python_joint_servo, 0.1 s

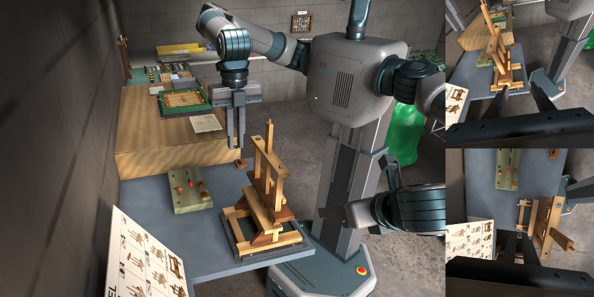R joints 114 6 -102 79 -65 84 0, 624 60 361, 2 3 -100, -93 36 0, 16. L joints 72 65 -68 90 -49 92 -84, 531 335 267, -27 -70 -66, -94 35 0, 60. Torso joints 789. Base. Camera 1054 623 759, -49 -71 -50, -81 58 -3
right.servo_j([1.984, 0.111, -1.780, 1.375, -1.142, 1.466, 0.007])
right.gripper.move(0.016)
left.servo_j([1.255, 1.131, -1.179, 1.563, -0.856, 1.608, -1.465])
left.gripper.move(0.060)
torso.move(0.789)
base.move(0.000, 0.000, 0.000)

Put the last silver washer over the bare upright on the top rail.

right.servo_j([1.990, 0.004, -1.764, 1.372, -1.128, 1.453, 0.103])
right.gripper.move(0.000)
left.servo_j([1.255, 1.131, -1.179, 1.563, -0.856, 1.607, -1.465])
